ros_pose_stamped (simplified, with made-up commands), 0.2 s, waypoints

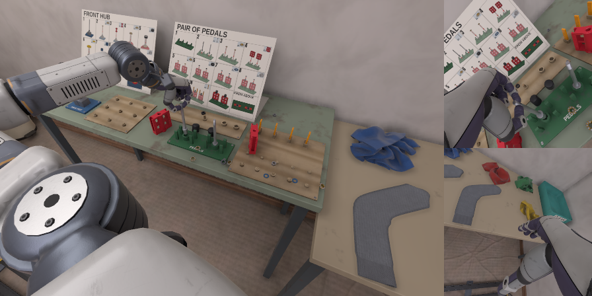R 425 -440 254, 0 0 -100, 100 0 0, 96, tips 15 -12 123, 21 106 124, 4 106 125, -13 107 122, -28 104 102. L 397 563 128, 7 0 -100, -98 -16 -7, 0, tips 17 -34 107, 19 -53 108, 6 -44 67, -10 -41 60, -21 -40 54. Base. Head 47 46. Camera 104 59 534, 47 51 -72, 74 -68 0
right_pose: {position: {x: 0.4253, y: -0.4401, z: 0.2541}, orientation: {x: 0.707, y: 0.707, z: 0.000, w: 0.000}}
right_gripper: {position: 0.0960}
right_thumb: {thumb_x: 0.0150, thumb_y: -0.0120, thumb_z: 0.1231}
right_index: {index_x: 0.0211, index_y: 0.1056, index_z: 0.1242}
right_middle: {middle_x: 0.0040, middle_y: 0.1063, middle_z: 0.1253}
right_ring: {ring_x: -0.0125, ring_y: 0.1067, ring_z: 0.1216}
right_little: {little_x: -0.0281, little_y: 0.1044, little_z: 0.1022}
left_pose: {position: {x: 0.3966, y: 0.5635, z: 0.1279}, orientation: {x: -0.762, y: 0.646, z: -0.026, w: 0.021}}
left_gripper: {position: 0.0000}
left_thumb: {thumb_x: 0.0173, thumb_y: -0.0343, thumb_z: 0.1066}
left_index: {index_x: 0.0193, index_y: -0.0530, index_z: 0.1082}
left_middle: {middle_x: 0.0065, middle_y: -0.0435, middle_z: 0.0672}
left_ring: {ring_x: -0.0099, ring_y: -0.0410, ring_z: 0.0596}
left_little: {little_x: -0.0213, little_y: -0.0402, little_z: 0.0542}
base: {forward: 0.0000, left: 0.0000, turn_left: 0.000}
head: {pan: 0.828, tilt: 0.800}

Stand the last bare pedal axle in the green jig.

right_pose: {position: {x: 0.4253, y: -0.4401, z: 0.2540}, orientation: {x: 0.707, y: 0.707, z: 0.000, w: 0.000}}
right_thumb: {thumb_x: 0.0149, thumb_y: -0.0120, thumb_z: 0.1231}
left_pose: {position: {x: 0.3974, y: 0.5635, z: 0.1194}, orientation: {x: -0.760, y: 0.649, z: -0.026, w: 0.025}}
left_gripper: {position: 0.0001}
left_thumb: {thumb_x: 0.0181, thumb_y: -0.0381, thumb_z: 0.1045}
left_index: {index_x: 0.0198, index_y: -0.0496, index_z: 0.1062}
left_middle: {middle_x: 0.0064, middle_y: -0.0435, middle_z: 0.0671}
left_ring: {ring_x: -0.0100, ring_y: -0.0407, ring_z: 0.0600}
left_little: {little_x: -0.0209, little_y: -0.0398, little_z: 0.0546}
